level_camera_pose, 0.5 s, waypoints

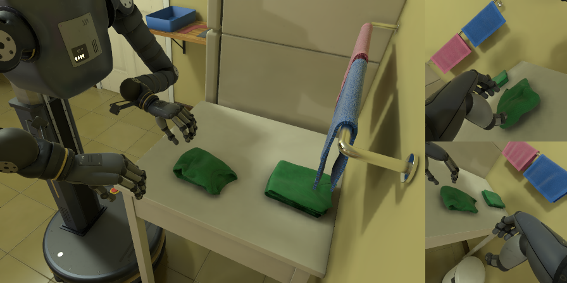R -170 471 427, 25 96 9, 91 -26 32, 41, tips 15 19 124, 21 75 125, 4 75 125, -12 76 121, -27 77 109. L -73 537 699, 50 81 -31, -69 59 43, 43, tips 14 -18 124, 21 -76 125, 4 -76 125, -13 -76 122, -28 -78 109. Base. Camera 1422, 2 61 79, 100 -4 0
R457618357525596509591474532041t500500500i500500500m500500500r500500500l500500500 L482634425550581469431559543043t500500500i500500500m500500500r500500500l500500500 B500500500

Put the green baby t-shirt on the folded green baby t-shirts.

R464620369528596509591470528042t500499500i500501500m500501500r500501500l500501500 L484635427542586472429550549043r500499500
